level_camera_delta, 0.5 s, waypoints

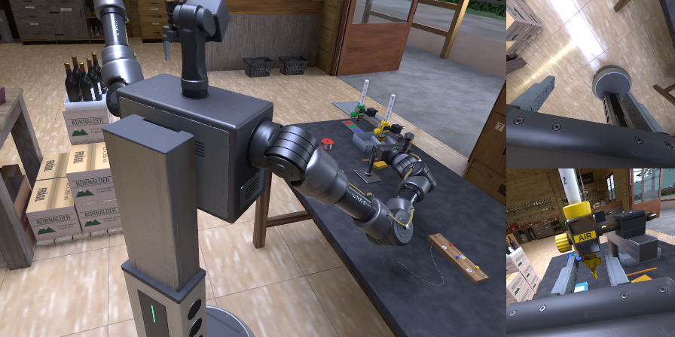R 523 587 1157, -16 0 99, 99 0 16, 41. L -273 386 1369, 0 100 0, 86 0 -50, 110. Base. Camera 820, 3 54 84, 100 -6 0

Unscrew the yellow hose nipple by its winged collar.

R500499500500460500500 L500500500 B500500500
